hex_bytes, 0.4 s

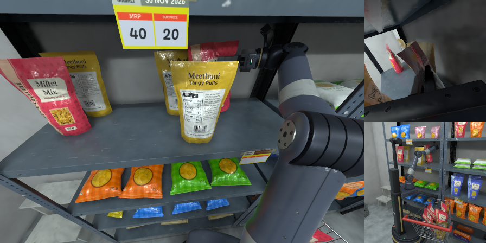R 153 100 535, -92 10 37, 37 0 93, 2. Base. Head 13 38. Camera 1616, 0 61 79, 100 0 0

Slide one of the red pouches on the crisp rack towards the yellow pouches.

8027C18E894C8007E1FEE800800800800800
